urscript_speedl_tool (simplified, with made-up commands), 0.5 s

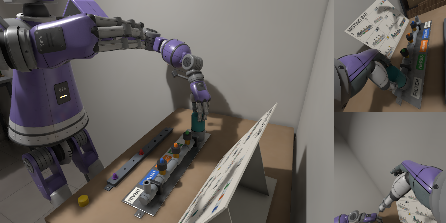R -101 40 424, 51 24 83, 85 -30 -43, 96, tips 15 -12 123, 21 106 124, 4 106 125, -13 107 122. L 112 389 796, 0 100 0, -27 0 96, 49, tips 15 -14 124, 24 -78 126, 6 -78 125, -10 -42 57. Base. Camera 1356, -2 42 91, 100 4 0

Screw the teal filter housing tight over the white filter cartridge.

right: speedl(in_tool([0.000, 0.000, 0.000, 0.00, 0.00, 0.00]), a=5)
right: rq_move(0)
right: set_thumb([0.000, 0.000, 0.000])
right: set_index([0.000, 0.000, 0.000])
right: set_middle([0.000, 0.000, 0.000])
right: set_ring([0.000, 0.000, 0.000])
left: speedl(in_tool([0.000, 0.000, 0.001, 0.01, 0.01, 1.82]), a=5)
left: rq_move(163)
left: set_thumb([0.000, 0.000, 0.000])
left: set_index([0.000, 0.000, 0.000])
left: set_middle([0.000, 0.000, 0.000])
left: set_ring([0.000, 0.000, 0.000])
set_base([0.000, 0.000, 0.000])
